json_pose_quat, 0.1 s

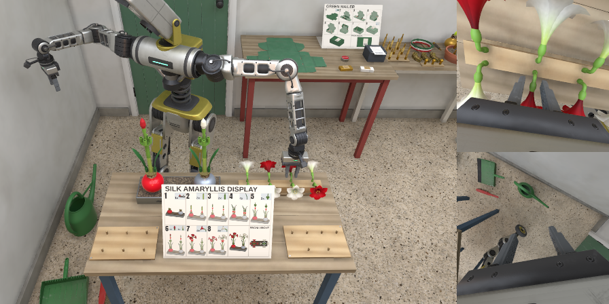R 191 -585 270, 0 0 -100, -45 -89 0, 64. L 89 630 79, 6 2 -100, 41 -91 1, 32. Base. Camera 1238 784 1254, -68 -28 -68, -40 91 3
{"right": {"position": [0.191, -0.585, 0.270], "rotation": [0.000, -0.973, 0.232, -0.001], "gripper": 0.064}, "left": {"position": [0.089, 0.630, 0.079], "rotation": [0.004, -0.978, -0.208, -0.031], "gripper": 0.032}, "base": [0.000, 0.000, 0.000]}

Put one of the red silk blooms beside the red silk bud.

{"left": {"position": [0.088, 0.630, 0.080], "gripper": 0.000}}
